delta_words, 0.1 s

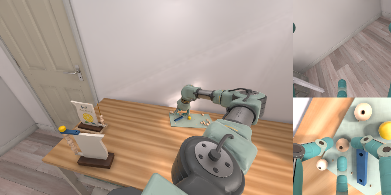R 258 556 649, 4 95 32, -8 32 -94, 32, tips 0 -24 147, 21 12 147, -21 12 147. L -568 140 -294, -83 25 50, 51 -4 86, 142, tips 0 82 147, 71 -41 147, -71 -41 147. Base. Head -56 33. Camera 1374, 0 54 84, 100 0 0

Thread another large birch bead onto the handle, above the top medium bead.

R down 11 away 4 tipaway 0 open 1t500500500i500500500m500500500 L right 0 B500500500
